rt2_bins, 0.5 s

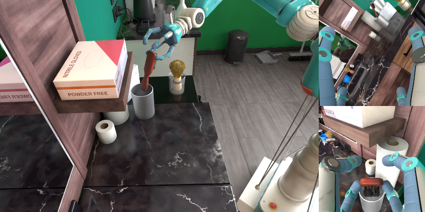R 470 -632 262, 97 -9 -22, -22 -70 -68, 48, tips 0 -29 123, 30 0 123, 0 32 123, -32 0 124. L 382 79 231, 27 -96 -12, -96 -25 -13, 126, tips 0 73 123, 73 0 123, 0 -73 123, -73 0 123. Camera 940 -159 605, -53 -51 -68, -66 75 -5

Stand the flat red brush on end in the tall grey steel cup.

0 150 126 100 131 150 129 188 128 128 128 128 128 128 128 126 127 130 128 127 128 128 128 128 128 128 0 128 128 128 128 128 128 128 128 128 128 128 128
